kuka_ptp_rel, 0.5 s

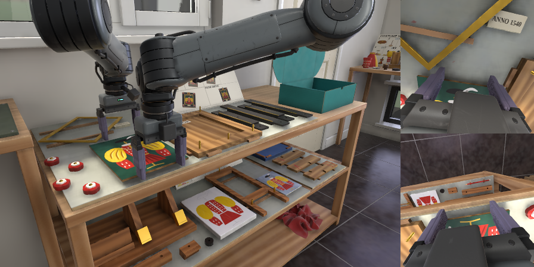R joints -18 -5 -79 78 62 -69 163, 38 111 35, -1 0 -100, -58 81 0, 94. L joints -24 -6 2 102 20 -77 11, 271 257 34, 0 0 -100, 58 -82 0, 94. Torso joints 626. Base. Camera -508 46 326, 93 -4 -36, -5 -100 -1

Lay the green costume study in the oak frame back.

R: PTP_REL {A1 -1.47, A2 -1.89, A3 3.24, A4 -1.66, A5 -0.32, A6 2.32, A7 -2.81}
L: PTP_REL {A1 -0.76, A2 -0.26, A3 -0.43, A4 -0.14, A5 0.15, A6 0.95, A7 0.14}
